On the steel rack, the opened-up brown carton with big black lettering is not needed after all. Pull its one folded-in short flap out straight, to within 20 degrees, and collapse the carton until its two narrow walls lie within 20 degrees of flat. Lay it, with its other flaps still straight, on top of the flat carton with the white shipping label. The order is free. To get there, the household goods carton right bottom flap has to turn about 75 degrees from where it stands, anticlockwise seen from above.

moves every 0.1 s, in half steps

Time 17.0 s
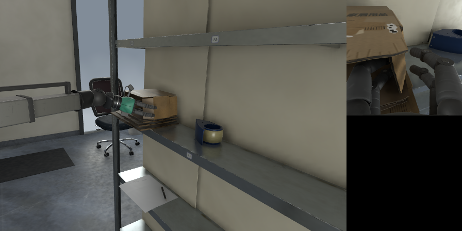C514 R477561505592526528531493405018t518483646i518517646m482517646r482483646e408545466

R478490500496528495500t500499500i500501500m500499500r500501500
R480490499498526494500t500503499i500495498m500494498r500505498
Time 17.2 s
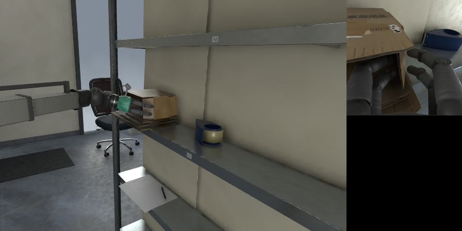C514 R475560505595525518520491402013t518485645i518514645m482513645r482487645e404545472

R486492502499518496500t500500502i500502502m500502502r500498502
R494496500t500503499i500496499m500496499r500504499
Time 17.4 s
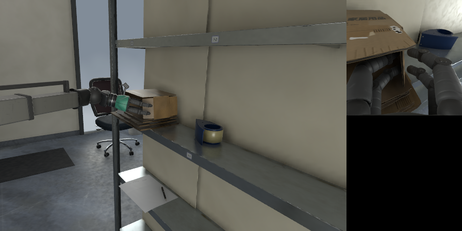C514 R474560505596523512515491402012t518486646i518513645m482513646r482487645e402545476

R498498501497502499500t500507497i500489496m500490496r500511496
Rt500500501i500501501m500502501r500498501
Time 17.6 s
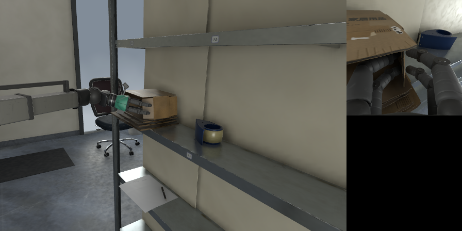C514 R473559505597523512514490402003t518489644i518508643m482508644r482492644e401545476

Rt500501502i500500502m500499502r500501502
Ri500507503m500506502r500495502
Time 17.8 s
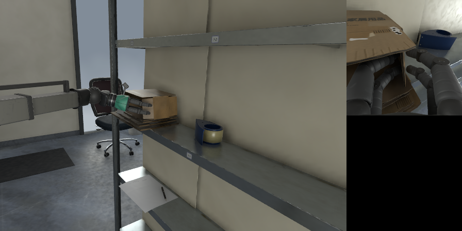C514 R473559505597523512514490402008t518488646i518511646m482511646r482489646e401545476

Rt500504500m500503501r500497501
Rt500505500
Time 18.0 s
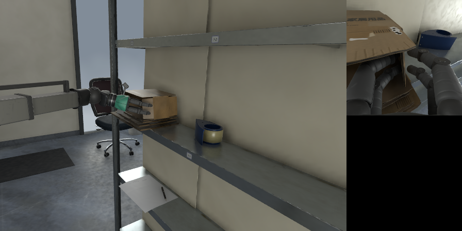C514 R473560505597523512514490402008t518490646i518514646m482513646r482487646e401545476

Rt500505500
Rt500505500
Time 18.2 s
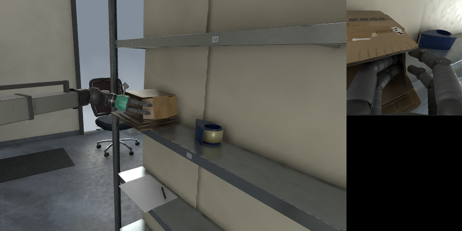C514 R473560505597523512514490402006t518493647i518515646m482513646r482486646e401545476

Rt500502499i500497499m500497499r500503499
Rt500505497i500490496m500490496r500510496
